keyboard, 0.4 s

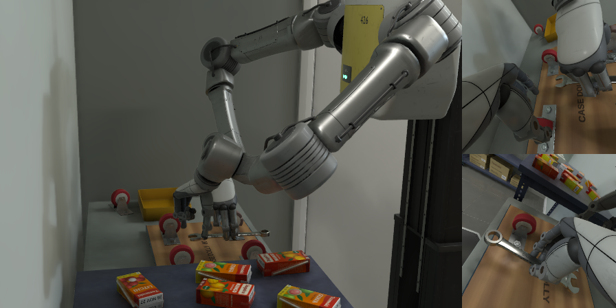R 8 572 1456, 8 100 0, -1 0 -100, 12, tips 16 35 134, 27 62 135, 7 63 135, -11 46 60. L -79 524 1363, 0 100 0, 68 0 -73, 46, tips 12 -8 133, 16 -94 134, 7 -47 81, -11 -43 71. Base. Camera 1445, 0 24 97, 100 -2 0

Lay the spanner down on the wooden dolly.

R> a11 f31 s32 e4 x12
